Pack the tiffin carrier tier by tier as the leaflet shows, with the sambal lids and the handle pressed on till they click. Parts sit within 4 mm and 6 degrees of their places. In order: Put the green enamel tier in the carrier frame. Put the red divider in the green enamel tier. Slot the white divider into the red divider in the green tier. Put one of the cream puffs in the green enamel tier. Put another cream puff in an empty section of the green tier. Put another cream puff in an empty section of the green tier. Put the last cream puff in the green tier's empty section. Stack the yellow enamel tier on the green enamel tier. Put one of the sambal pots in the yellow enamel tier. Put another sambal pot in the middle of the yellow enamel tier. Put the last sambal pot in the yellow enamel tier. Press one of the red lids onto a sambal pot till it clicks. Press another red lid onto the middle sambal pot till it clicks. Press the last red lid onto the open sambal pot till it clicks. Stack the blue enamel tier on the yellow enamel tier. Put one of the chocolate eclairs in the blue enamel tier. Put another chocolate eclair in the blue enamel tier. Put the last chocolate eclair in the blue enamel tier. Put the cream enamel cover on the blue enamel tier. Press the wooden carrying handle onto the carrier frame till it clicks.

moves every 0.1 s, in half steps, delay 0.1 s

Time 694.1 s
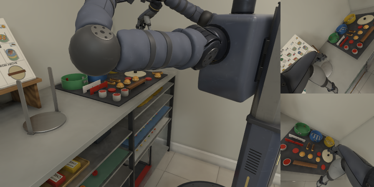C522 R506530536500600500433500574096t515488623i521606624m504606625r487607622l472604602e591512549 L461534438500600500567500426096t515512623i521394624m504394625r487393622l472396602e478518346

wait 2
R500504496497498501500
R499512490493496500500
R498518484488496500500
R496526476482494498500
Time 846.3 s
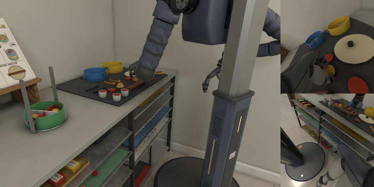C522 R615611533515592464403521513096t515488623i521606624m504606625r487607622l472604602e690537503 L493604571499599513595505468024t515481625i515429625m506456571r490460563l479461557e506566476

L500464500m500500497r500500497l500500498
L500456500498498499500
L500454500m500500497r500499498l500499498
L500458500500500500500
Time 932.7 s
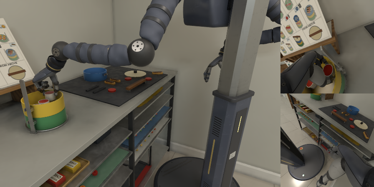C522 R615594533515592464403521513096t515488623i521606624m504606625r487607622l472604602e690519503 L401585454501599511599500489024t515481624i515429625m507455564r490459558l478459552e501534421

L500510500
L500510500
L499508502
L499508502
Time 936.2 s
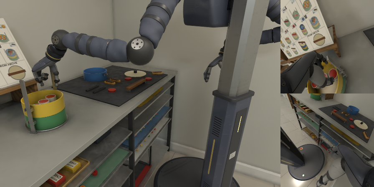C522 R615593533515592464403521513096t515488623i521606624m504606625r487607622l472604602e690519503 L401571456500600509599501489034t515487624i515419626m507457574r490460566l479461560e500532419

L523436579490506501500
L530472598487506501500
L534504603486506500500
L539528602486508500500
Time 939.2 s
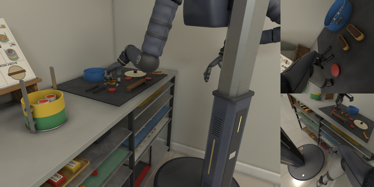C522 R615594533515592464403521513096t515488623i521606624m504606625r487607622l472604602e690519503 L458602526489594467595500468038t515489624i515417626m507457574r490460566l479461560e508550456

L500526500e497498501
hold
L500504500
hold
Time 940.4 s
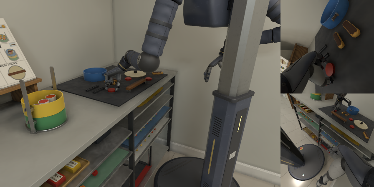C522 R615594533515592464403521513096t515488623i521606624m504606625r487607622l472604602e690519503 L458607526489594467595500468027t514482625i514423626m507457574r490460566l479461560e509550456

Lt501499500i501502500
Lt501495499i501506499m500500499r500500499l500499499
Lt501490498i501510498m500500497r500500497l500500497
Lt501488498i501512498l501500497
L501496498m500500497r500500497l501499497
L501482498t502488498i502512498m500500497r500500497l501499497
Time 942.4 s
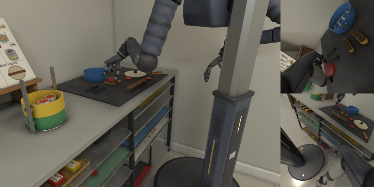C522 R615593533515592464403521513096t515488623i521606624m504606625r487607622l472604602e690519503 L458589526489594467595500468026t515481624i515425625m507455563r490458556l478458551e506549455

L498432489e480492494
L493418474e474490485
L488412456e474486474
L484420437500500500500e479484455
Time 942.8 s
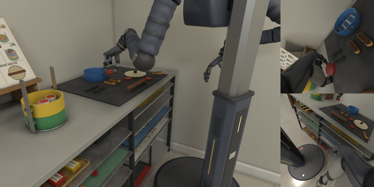C522 R615594533515592464403521513096t515488623i521606624m504606625r487607622l472604602e690519503 L457574522489594468595500468026t515481624i515425625m507455563r490458556l478458551e502547452

L478434419501500503500e484478437
L474452407e493474419
L474468400501500503500e503468407
L472480396500500504500
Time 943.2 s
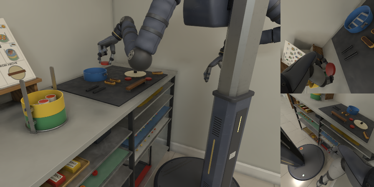C522 R615593533515592464403521513096t515488623i521606624m504606625r487607622l472604602e690519503 L452561504487594469595502468026t515481624i515425625m507455563r490458556l478458551e500542435

L467488396500498504500
L464492398502498504500
L460492400502500504500
L453492403500500504500
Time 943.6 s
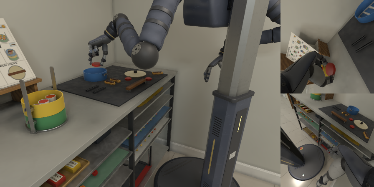C522 R615593533515592464403521513096t515488623i521606624m504606625r487607622l472604602e690519503 L445558482485594470595505468026t515481624i515425625m507455563r490458556l478458551e508533415

L447492406500500504500
L440492409500500504500e525460450
L434492410501498506500e519464460
L428492416e510470470
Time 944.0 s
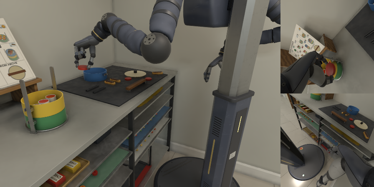C522 R615593533515592464403521513096t515488623i521606624m504606625r487607622l472604602e690519503 L435557465483594470595507468026t515481624i515425625m507455563r490458556l478458551e512527406

L427494422502500504500e500474478
L423496424501500506500e489476484
L422502426
L421512430500500504500
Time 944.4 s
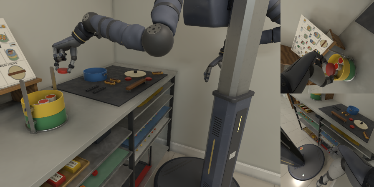C522 R615594533515592464403521513096t515488623i521606624m504606625r487607622l472604602e690519503 L417555445480594471594510469026t515481624i515425625m507455563r490458556l478458551e511519400

L424530434501500506500
L433554442
L447576454501500503500
L464584467
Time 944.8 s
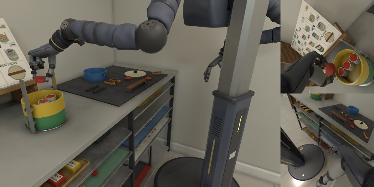C522 R615593533515592464403521513096t515488623i521606624m504606625r487607622l472604602e690519503 L402564432478593472594512469026t515481624i515425625m507455563r490458556l478458551e506519402

L482584484
L494570494
L500548500
L501526503
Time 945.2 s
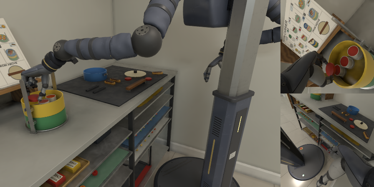C522 R615593533515592464403521513096t515488623i521606624m504606625r487607622l472604602e690519503 L398578428478593472594513469026t515481624i515425625m507455563r490458556l478458551e505523406

L502512501
hold
L500500500
hold
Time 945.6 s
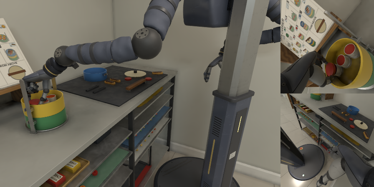C522 R615594533515592464403521513096t515488623i521606624m504606625r487607622l472604602e690519503 L398582428478593472594513469026t515481624i515425625m507455563r490458556l478458551e505524407

hold
L500504500501500503500
L502508501
L502512501
L500510500
L500508500
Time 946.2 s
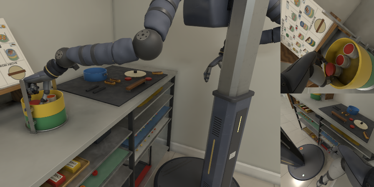C522 R615593533515592464403521513096t515488623i521606624m504606625r487607622l472604602e690519503 L398584428477593472594514469026t515481624i515425625m507455563r490458556l478458551e505525408

L500504500
L500504500
hold
L499504502
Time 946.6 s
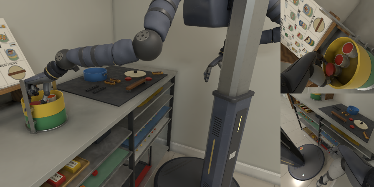C522 R615593533515592464403521513096t515488623i521606624m504606625r487607622l472604602e690519503 L398585428477593472594514469026t515481624i515425625m507455563r490458556l478458551e505526408

hold
L497502501
L497502501
L496504502499498494500
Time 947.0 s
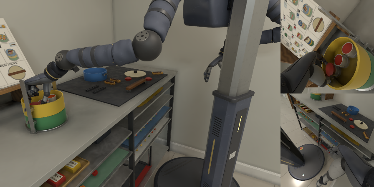C522 R615593533515592464403521513096t515488623i521606624m504606625r487607622l472604602e690519503 L397585428476593472594514469026t515481624i515425625m507455563r490458556l478458551e505526409

L496502502496498488500e474482495
L496502500495500485500
L497500501494500487500
L500500500496500488500
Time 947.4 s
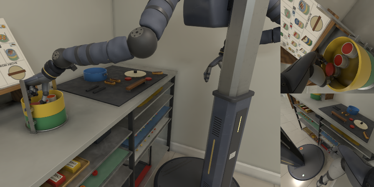C522 R615594533515592464403521513096t515488623i521606624m504606625r487607622l472604602e690519503 L397586428484594469595506469026t514481624i515425625m507455563r490458556l478458551e499522408

L500500500498500492500t503488498i501511499r500499500
hold
hold
hold
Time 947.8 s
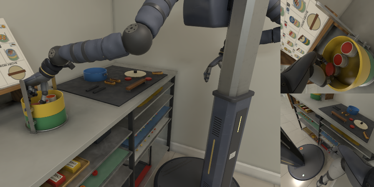C522 R615593533515592464403521513096t515488623i521606624m504606625r487607622l472604602e690519503 L397586428489594468595501469026t516480624i515424626m507455563r490457556l478458551e497521408

hold
hold
L500502500t500484497i501516497
L500506500t500483496i501517496
L500508500t501482496i502518496
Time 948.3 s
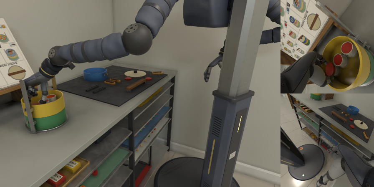C522 R615594533515592464403521513096t515488623i521606624m504606625r487607622l472604602e690519503 L397586429489594468595501469025t515480624i514425625m507455563r490457556l478458551e497521408

L500510500
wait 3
L500504500
L501502498t501486498i502513498
Lt501495500i501505500
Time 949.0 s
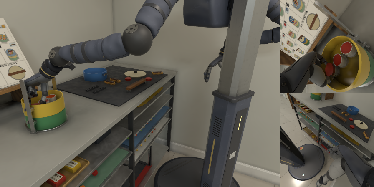C522 R615594533515592464403521513096t515488623i521606624m504606625r487607622l472604602e690519503 L397587429489594468595501469025t514480624i514425625m507455563r490457556l478458551e497522409

Lt500501500i500499500
L500502500t500502500i500498500
Lt500503500i500497500
Lt500504500i500497500
Lt500504500i500497500m500501505r500501502l501502504
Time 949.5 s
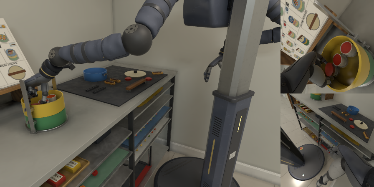C522 R615593533515592464403521513096t515488623i521606624m504606625r487607622l472604602e690519503 L397587429489594468595501469031t514484624i514421625m507455563r490457556l478458551e497522408

Lm500502507r500502506l500501503
Lt501502500m500502507r500501504l501502506
Lm500500506l500501503
Lm500500505r500500502l500500503
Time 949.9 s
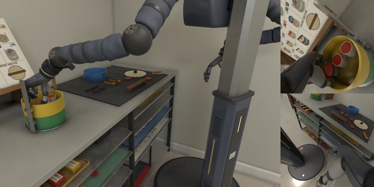C522 R615593533515592464403521513096t515488623i521606624m504606625r487607622l472604602e690519503 L397587429489594468595501469034t515487624i514419625m507457571r490459561l478461556e497522408

Ll500500502
Lr500500502l501501502
Lr500500502l501500502
Lr500500502
L500498500r500500502l500500501
L500482500
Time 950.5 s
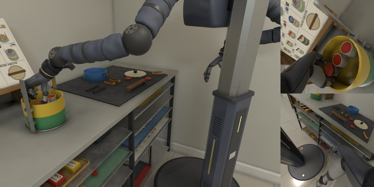C522 R615593533515592464403521513096t515488623i521606624m504606625r487607622l472604602e690519503 L397587429489594468595501469034t515487624i514419625m507457574r490459565l479461559e497522408

L502464501r500501501
L505440503
L508420510t500503500i501498500
L517408521501500498500
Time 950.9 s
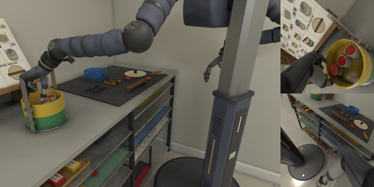C522 R615593533515592464403521513096t515488623i521606624m504606625r487607622l472604602e690519503 L397577429489594468595501469034t515487624i515419625m507457574r490460566l478461560e498519406

L529406533502498497500i500498500
L541418550504498498500
L554436564506496499500e510494492
L564458575506496499500
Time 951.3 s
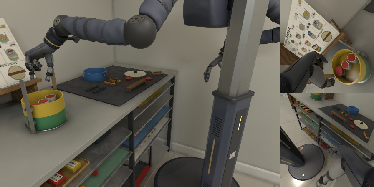C522 R615593533515592464403521513096t515488623i521606624m504606625r487607622l472604602e690519503 L406557440490595470596501471038t515490624i515417625m507457574r490460566l478461560e501515401

L569478581505496496500
L572498584505496496500
L572510584507496497500
L570516583507496497500
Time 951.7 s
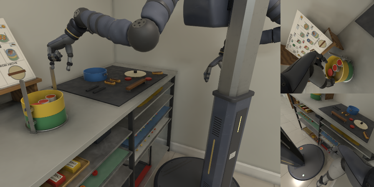C522 R615594533515592464403521513096t515488623i521606624m504606625r487607622l472604602e690519503 L421556457492596474596501473038t515490624i515417625m507457574r490460566l478461560e503519404

L569516585507496497500e495524523
L568518587507496497500e490524527
L565518587507498497500
L562518588507498497500
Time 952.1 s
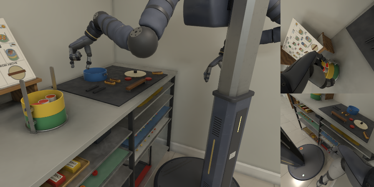C522 R615593533515592464403521513096t515488623i521606624m504606625r487607622l472604602e690519503 L436559476494597478597501476038t515490624i515417625m507457574r490460566l478461560e501525410

L561518590507496497500
L559518593507496497500
L556518594507496497500
L552516596507496497500
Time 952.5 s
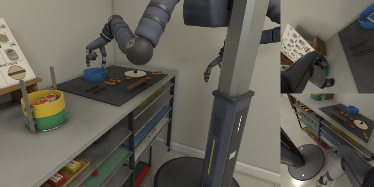C522 R615593533515592464403521513096t515488623i521606624m504606625r487607622l472604602e690519503 L449563495496598483598501479038t515490624i515417625m507457574r490460566l478461560e499535423

L550518596507498497500e493542581
L547518597506498499500
L546518599507496500500
L543518599508496498500
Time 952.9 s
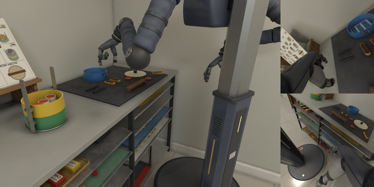C522 R615593533515592464403521513096t515488623i521606624m504606625r487607622l472604602e690519503 L458566514497599486598501481038t515490624i515417625m507457574r490460566l478461560e498542437

L540518600507498497500
L536518602506498499500
L534518603507496500500
L534518603508496498500e516508589
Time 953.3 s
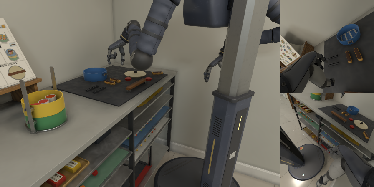C522 R615593533515592464403521513096t515488623i521606624m504606625r487607622l472604602e690519503 L467571538498600491599501484038t515490624i515417625m507457574r490460566l478461560e503549462

L534518603508496498500
L532522602507496500500
L533526600506498499500
L532534597506498499500
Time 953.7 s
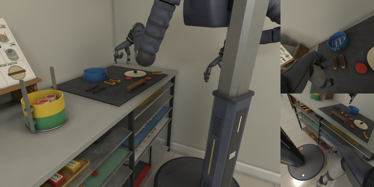C522 R615593533515592464403521513096t515488623i521606624m504606625r487607622l472604602e690519503 L474576561499600496599500487038t515490624i515417625m507457574r490460566l478461560e507549481

L528540592507496500500
L523548575507498500500
L519552555506498499500e512488536
L509546530e495490518
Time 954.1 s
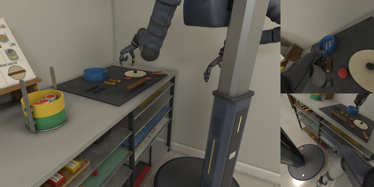C522 R615594533515592464403521513096t515488623i521606624m504606625r487607622l472604602e690519503 L479586577500600499599500489038t515490624i515417625m507457574r490460566l478461560e512546494

L502534511e483494504
L500518500e486498496
hold
hold
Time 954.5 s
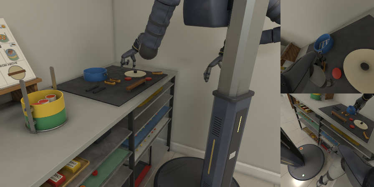C522 R615593533515592464403521513096t515488623i521606624m504606625r487607622l472604602e690519503 L480590579500600500599500489038t515490624i515417625m507457574r490460566l478461560e510545495

hold
hold
L498514499
L498528499
